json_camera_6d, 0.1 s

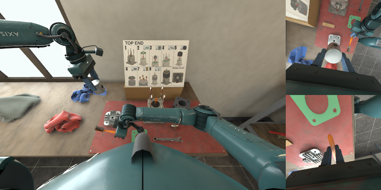R -131 209 526, -36 64 68, -9 70 -71, 13. L -224 -51 451, 16 68 72, 1 73 -69, 49. Base. Head 0 46. Camera 591, 0 -70 -72
{"right": {"position": [-0.131, 0.209, 0.526], "rotation": [0.931, 0.311, 0.192, -0.086, 0.698, -0.711], "gripper": 0.013}, "left": {"position": [-0.224, -0.051, 0.451], "rotation": [0.987, -0.115, -0.108, 0.009, 0.727, -0.686], "gripper": 0.049}, "base": [0.000, 0.000, 0.000], "head": [-0.001, 0.801]}

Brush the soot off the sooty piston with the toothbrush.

{"right": {"position": [-0.146, 0.213, 0.527], "rotation": [0.980, 0.189, 0.054, -0.098, 0.710, -0.698], "gripper": 0.000}, "left": {"position": [-0.239, -0.058, 0.457], "rotation": [0.999, -0.031, -0.021, 0.008, 0.722, -0.692], "gripper": 0.038}, "base": [0.000, 0.000, 0.000], "head": [-0.002, 0.801]}
